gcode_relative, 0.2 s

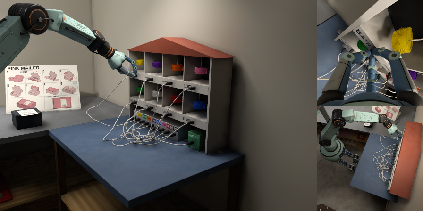R 713 231 266, 75 -7 -66, 25 -89 38, 9, tips 0 -7 146, 13 8 146, -11 12 146. Base. Camera -17 -975 454, 58 78 -24, 80 -59 1

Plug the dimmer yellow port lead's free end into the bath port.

G91 G1 X1.0 Y-0.9 Z0.0 A-0.2 B0.0 C3.7 S0.0
